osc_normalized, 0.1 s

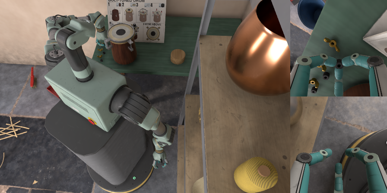R 88 -314 333, -34 -25 -91, -28 95 -15, 36, tips 0 -26 146, 22 13 147, -22 13 147. L 508 437 775, -1 0 -100, 100 2 -1, 13, tips 0 17 131, 13 -6 131, -12 -6 131. Base. Camera -224 -478 1839, 42 33 -85, 56 -83 -4

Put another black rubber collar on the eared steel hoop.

[0.000, 0.000, 0.000, 0.000, 0.000, 0.000, 0.50, 0.000, 0.000, 0.000, 0.000, 0.000, 0.000, 0.000, 0.000, 0.000, 0.000, 0.000, 0.000, 0.000, 0.000, 0.000, 1.00, 0.000, 0.000, 0.000, 0.000, 0.000, 0.000, 0.000, 0.000, 0.000, 0.000, 0.000, 0.000]
